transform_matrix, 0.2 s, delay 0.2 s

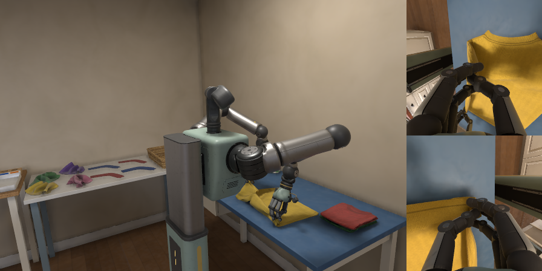R 318 -129 882, -40 0 -92, -91 9 40, 0, tips 0 2 140, 23 -5 141, 0 16 149, -23 -4 142. L 408 171 958, -42 0 -91, 90 -7 -42, 0, tips 0 -4 140, 23 7 141, 0 -17 150, -23 7 141. Base. Camera -581 -986 1559, 50 84 -21, 86 -51 -5
right matrix: -0.078 -0.913 -0.400 0.318 -0.996 0.086 -0.001 -0.129 0.035 0.398 -0.917 0.882; gripper: 0.000; thumb: 0.000 0.002 0.140; index: 0.023 -0.005 0.141; middle: 0.000 0.016 0.149; ring: -0.023 -0.004 0.142
left matrix: 0.060 0.905 -0.421 0.408 0.998 -0.067 -0.001 0.171 -0.029 -0.420 -0.907 0.958; gripper: 0.000; thumb: 0.000 -0.004 0.140; index: 0.023 0.007 0.141; middle: 0.000 -0.017 0.150; ring: -0.023 0.007 0.141
base: 0.000 0.000 0.000

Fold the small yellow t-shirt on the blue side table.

right matrix: -0.086 -0.908 -0.410 0.327 -0.995 0.096 -0.003 -0.130 0.042 0.408 -0.912 0.877; thumb: 0.000 0.014 0.133; index: 0.023 -0.004 0.141; middle: 0.000 -0.005 0.141; ring: -0.023 -0.005 0.141
left matrix: 0.075 0.905 -0.419 0.444 0.997 -0.083 -0.002 0.167 -0.037 -0.417 -0.908 0.929; thumb: 0.000 -0.015 0.133; middle: 0.000 0.008 0.140
